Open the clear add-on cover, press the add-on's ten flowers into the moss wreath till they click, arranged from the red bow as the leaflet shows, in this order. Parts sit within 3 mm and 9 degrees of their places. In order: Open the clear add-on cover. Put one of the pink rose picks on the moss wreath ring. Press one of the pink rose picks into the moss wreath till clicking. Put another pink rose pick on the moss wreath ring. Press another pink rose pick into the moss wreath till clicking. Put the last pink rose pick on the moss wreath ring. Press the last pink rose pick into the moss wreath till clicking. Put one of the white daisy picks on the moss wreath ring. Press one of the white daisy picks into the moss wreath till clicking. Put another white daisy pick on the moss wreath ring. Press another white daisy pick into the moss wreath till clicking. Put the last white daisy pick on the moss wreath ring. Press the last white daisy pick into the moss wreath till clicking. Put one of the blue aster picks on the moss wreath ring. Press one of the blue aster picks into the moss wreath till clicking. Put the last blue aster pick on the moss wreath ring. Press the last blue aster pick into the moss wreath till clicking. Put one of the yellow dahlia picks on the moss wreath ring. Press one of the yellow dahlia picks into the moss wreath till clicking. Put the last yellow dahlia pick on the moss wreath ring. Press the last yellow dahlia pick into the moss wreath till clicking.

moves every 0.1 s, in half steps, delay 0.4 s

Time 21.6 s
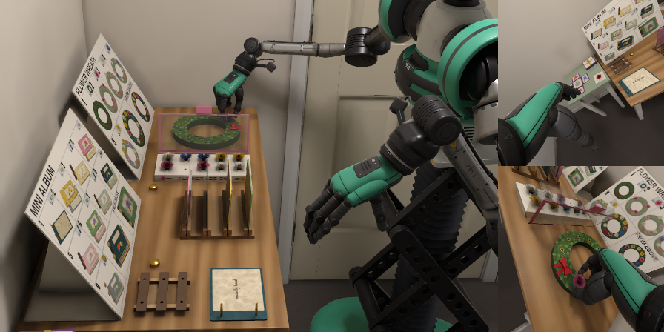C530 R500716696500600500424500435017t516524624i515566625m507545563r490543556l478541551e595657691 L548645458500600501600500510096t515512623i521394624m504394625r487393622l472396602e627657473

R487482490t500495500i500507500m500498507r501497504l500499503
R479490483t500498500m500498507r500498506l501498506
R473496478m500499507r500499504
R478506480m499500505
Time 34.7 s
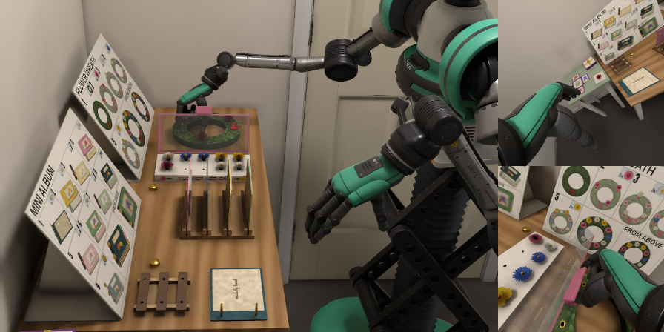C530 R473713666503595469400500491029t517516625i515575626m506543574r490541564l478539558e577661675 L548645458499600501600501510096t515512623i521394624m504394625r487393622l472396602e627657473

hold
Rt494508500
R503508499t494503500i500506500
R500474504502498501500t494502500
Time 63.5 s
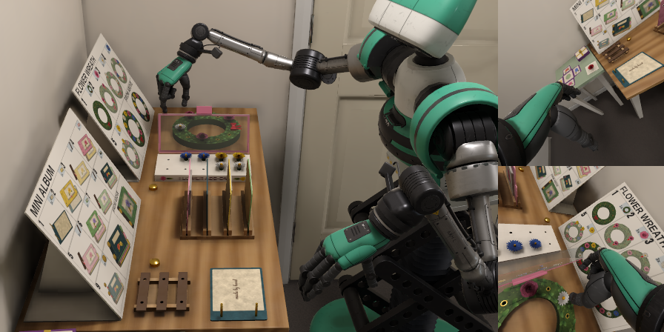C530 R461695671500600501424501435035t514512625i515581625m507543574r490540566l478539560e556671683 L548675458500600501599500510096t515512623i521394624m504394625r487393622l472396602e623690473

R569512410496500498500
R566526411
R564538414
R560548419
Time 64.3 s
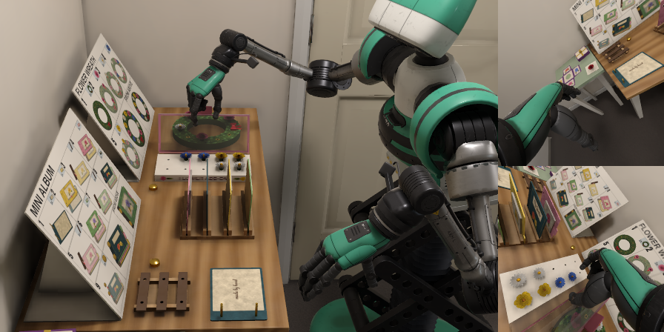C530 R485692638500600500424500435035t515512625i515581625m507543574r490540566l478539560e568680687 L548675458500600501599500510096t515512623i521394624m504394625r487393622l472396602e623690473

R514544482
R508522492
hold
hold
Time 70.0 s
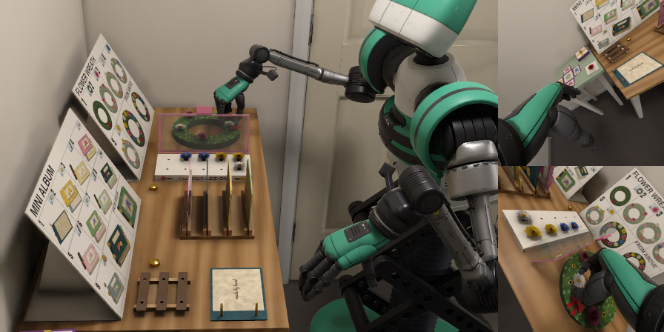C530 R500712675499600500414499449017t515524624i515566625m507545562r490542556l478542551e599687694 L548675458500600501599500510096t515512623i521394624m504394625r487393622l472396602e623690474

R500508500
R500508500
R500510500
R500510500
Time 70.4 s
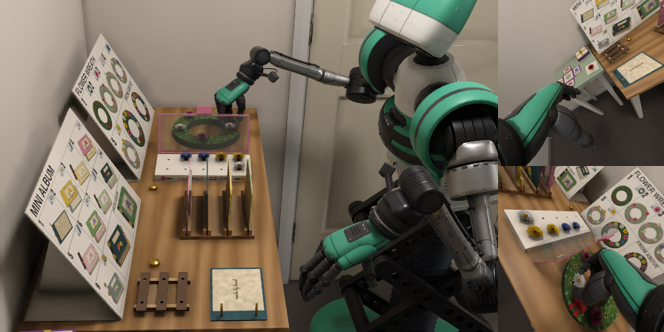C530 R500713674499600500414499449017t515524624i515566625m507545562r490542556l478542551e600688694 L548675458500600501599500510096t515512623i521394624m504394625r487393622l472396602e623690474

R500512500
R500512500
R500510500
hold
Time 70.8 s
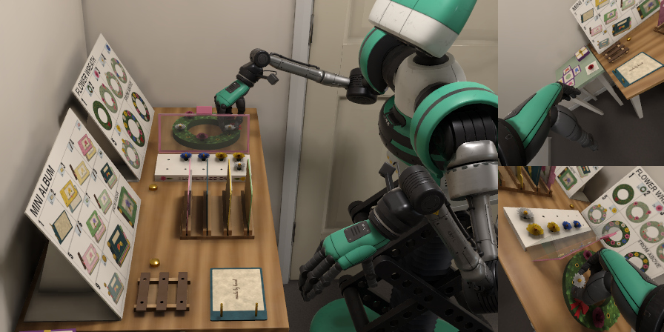C530 R500715674499600500414499449017t515524624i515566625m507545562r490542556l478542551e600688693 L548675458500600501599500510096t515512623i521394624m504394625r487393622l472396602e623690474

hold
R500500500t500506499i501494499
R499498502t501500500i500499500
R499496502t500499500i500501500
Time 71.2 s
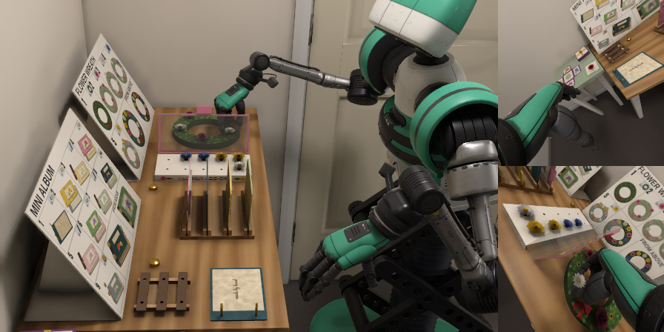C530 R500717674499600500414499449017t515524624i515566625m507545562r490542556l478542551e601689693 L548675458500600501599500510096t515512623i521394624m504394625r487393622l472396602e623690474

R499494502t500498500i500501500
R500486500i500502500
R502478501t500497500i500503500
R509476504t499495500i500507500m500499504r500500503l500498503
R518482510t499496500m500498507r500499504l500499503
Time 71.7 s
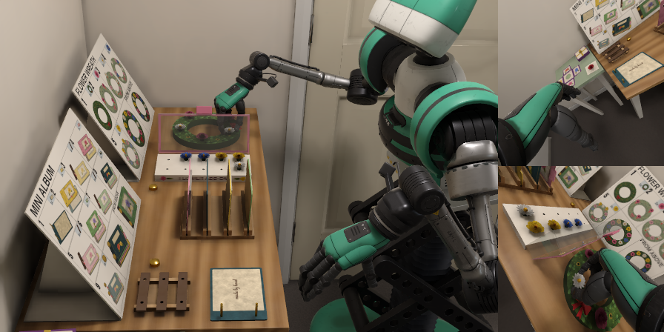C530 R500717674500600500414499449019t516523624i515568626m507545562r490542556l478542551e601689693 L548675458500600501599500510096t515512623i521394624m504394625r487393622l472396602e623690474

R528490516t500498500m499499508r500497504l500499503
R531498520m499499507r500499505l501499505
R526506515m499500505
R516514509m500500502r500500504
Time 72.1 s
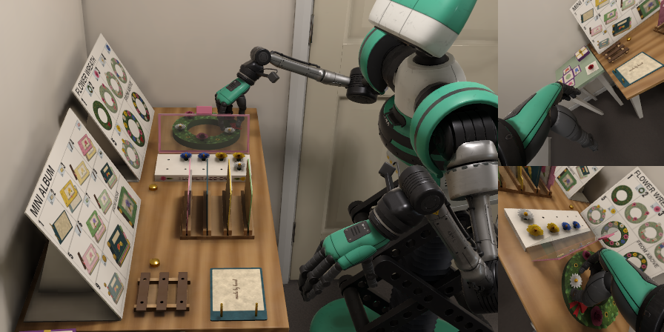C530 R501713675499600500414499449025t515519624i515573626m507545564r490542557l478541552e600688694 L548675458500600501599500510096t515512623i521394624m504394625r487393622l472396602e623690474

R507520503m500500502r500500502l500499503
R504524502r500500502l500500501
R501528503r500500502l500500501
R501530503i501498500
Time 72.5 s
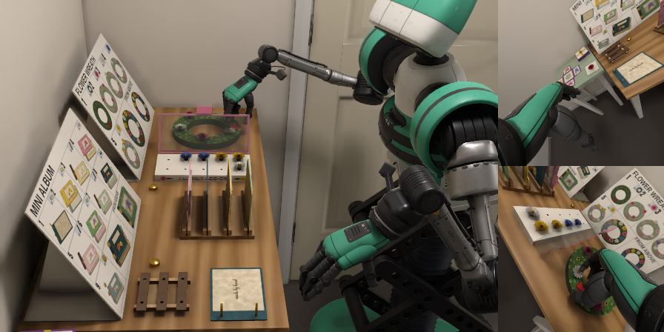C530 R506713678499600500414499449027t515518624i515576626m506543573r490541563l478540557e606688693 L548675458500600501599500510096t515512623i521394624m504394625r487393622l472396602e623690474

hold
hold
hold
R501490503502500496500t500495500i501504501
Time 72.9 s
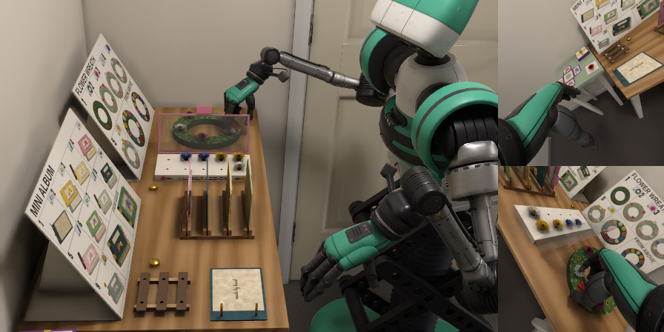C530 R506714678497600499414497449027t515518624i515576625m506543574r490540566l478540559e607689693 L548675458499600501599500510096t515512623i521394624m504394625r487393622l472396602e623690474

R500452500501500498500i501505501
R497414488i501505500
R500400470i500502500
R504408443i499500500
R503426421501500498500
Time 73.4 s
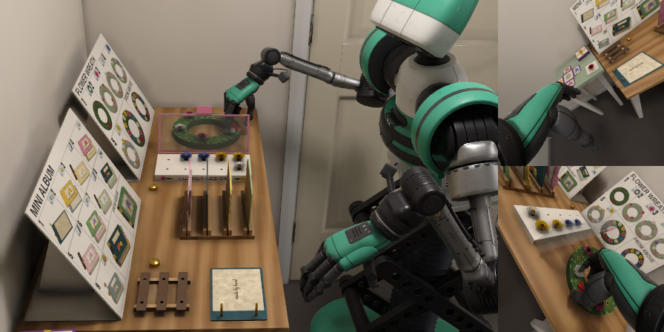C530 R507714678497600499414496449028t515517624i515577625m506543574r490540566l478540559e608690692 L548676458500600501599500510096t515512623i521394624m504394625r487393622l472396602e623690474

R502450403
R501472394500500496500
R504492389
R504510389
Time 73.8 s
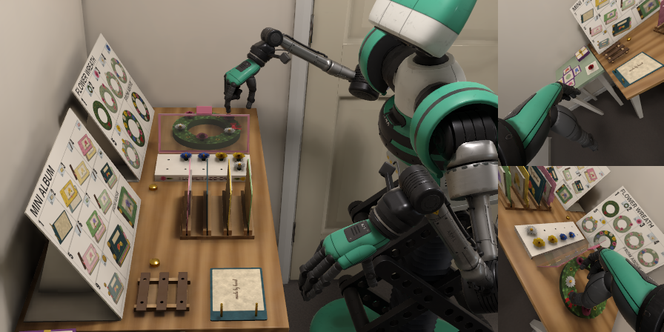C530 R507696672496600499414496449034t515513624i516581626m506543574r490540566l478540559e602685696 L548675458500600501599500510096t515512623i521394624m504394625r487393622l472396602e623690474

R504530393500500500500
R503548399e464518478
R502566414498498499500e476534470
R502576429
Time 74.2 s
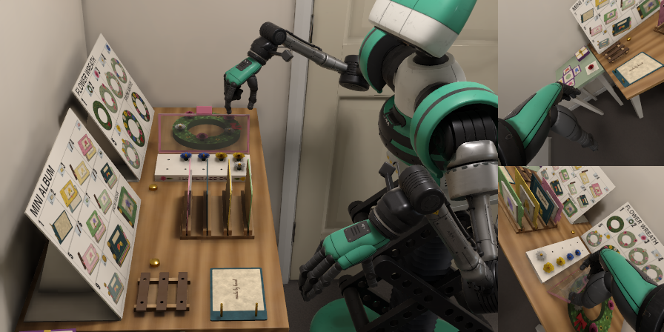C530 R507690652499600500414499449034t515513624i515581626m506543574r490540566l478540559e594680699 L548675458500600501599500510096t515512623i521394624m504394625r487393622l472396602e623690474

R501570451498500499500
R502558468
R500534485
hold
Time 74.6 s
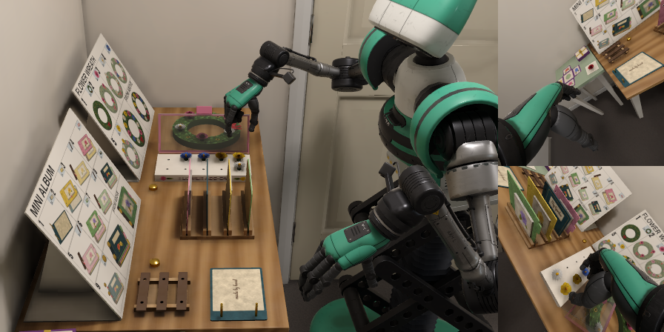C530 R508699632500600501414500449034t515513624i515581626m506543574r490540566l478540559e587682696 L548675458500600501599500510096t515512623i521394624m504394625r487393622l472396602e623690474

hold
hold
hold
hold
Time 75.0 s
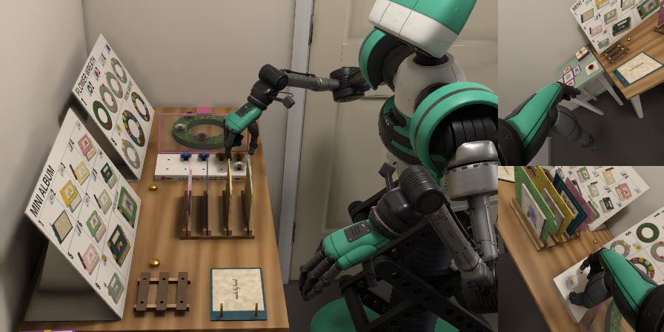C530 R508710625500600500414500449034t515513624i515581626m506543574r490540566l478540559e587687692 L548675458500600501599500510096t515512623i521394624m504394625r487393622l472396602e623690474

hold
R500514500t500505500i500495500
R501528498
R501532498t500505500i500495500
R503526499t500504500i500493500
R500518500t500504500
R500512500t500504500i500493500
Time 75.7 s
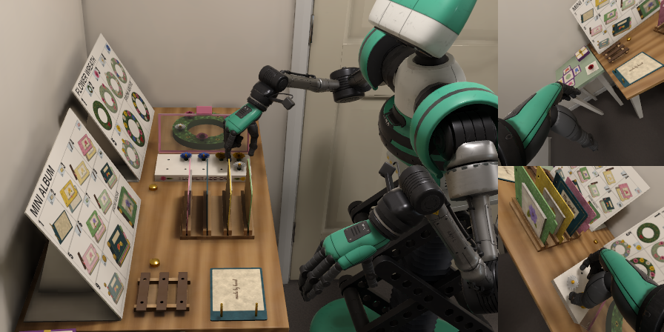C530 R508711625500600500414500449033t515514624i515580626m506543574r490540566l478540559e588687692 L548675458500600501599500510096t515512623i521394624m504394625r487393622l472396602e623690474

R500506500t500504500i500493500
Rt500504500i500493500
Rt500504500
Rt500505500i500498499
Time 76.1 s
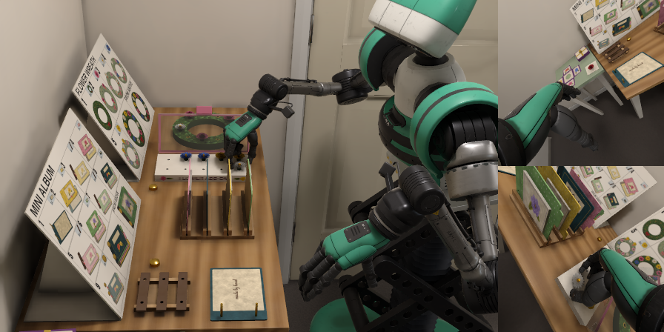C530 R508717624500600500414500449023t515519625i515572626m506543574r490540566l478540559e590688691 L548675458500600501599500510096t515512623i521394624m504394625r487393622l472396602e623690474

Rt500504499i501492498
Rt500508498i501488497m500500498r500500498l501500498
Rt501511497i502484496m500500497r500500497
Rt501512497i502486496m500500497l501500497
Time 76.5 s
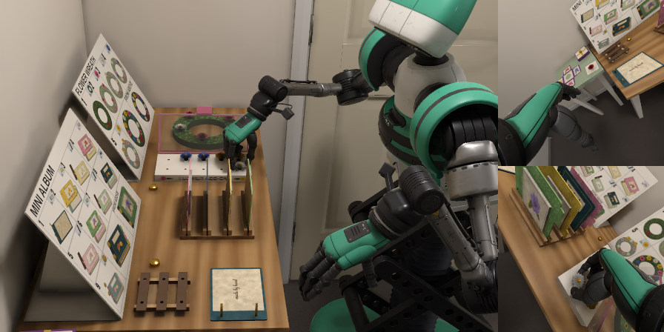C530 R508717624500600500414500449017t515523625i515567626m506543574r490540566l478540559e590689691 L548675458500600501599500510096t515512623i521394624m504394625r487393622l472396602e623690474

Rm500500497r500500497
R502486501m500500497r500500497l500500498
R502464501m500500497r500500497l500500498
R499438508
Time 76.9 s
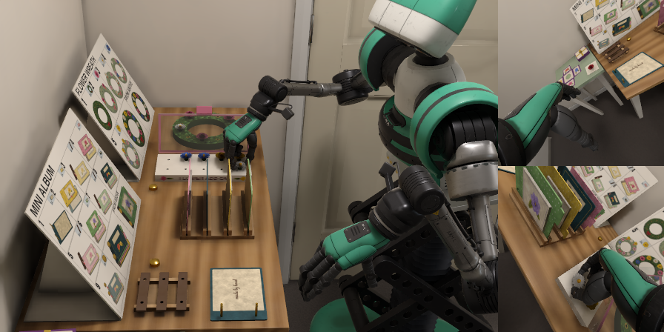C530 R508718624500600500414500449016t515523624i515565626m506543573r490540565l479540558e590689691 L548675458500600501599500510096t515512623i521394624m504394625r487393622l472396602e623690474

R494416519500502500500m500500497r500500497l500501498
R489406537500504500500
R485406552500506500500
R481418570501506498500m500500497r500501498l500501498
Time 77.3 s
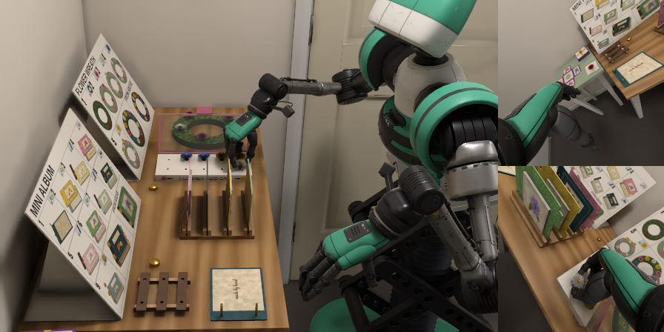C530 R508715624500600500414500449016t515523624i515565626m506543569r490540561l479540555e589688692 L548675458500600501599500510096t515512623i521394624m504394625r487393622l472396602e623690474

R478432584501506498500
R477448595e510476517
R476464603500506500500m500501499r499501499
R477482605500506500500
